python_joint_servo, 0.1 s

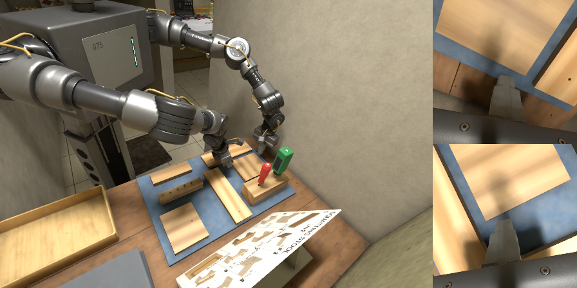R joints 82 -10 -122 76 -43 -18 -43, 538 102 43, 32 25 -91, 62 -78 0, 0. L joints 87 10 -138 50 -47 28 -151, 652 247 48, -1 -3 -100, -92 39 0, 0. Torso joints 808. Base. Camera 654 -505 723, -22 70 -68, 92 37 9
right.servo_j([1.437, -0.172, -2.123, 1.321, -0.746, -0.316, -0.757])
right.gripper.move(0.000)
left.servo_j([1.522, 0.176, -2.408, 0.871, -0.818, 0.490, -2.636])
left.gripper.move(0.000)
torso.move(0.808)
base.move(0.000, 0.000, 0.000)

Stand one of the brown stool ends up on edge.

right.servo_j([1.384, -0.180, -2.093, 1.252, -0.753, -0.324, -0.821])
left.servo_j([1.492, 0.182, -2.397, 0.851, -0.792, 0.496, -2.635])
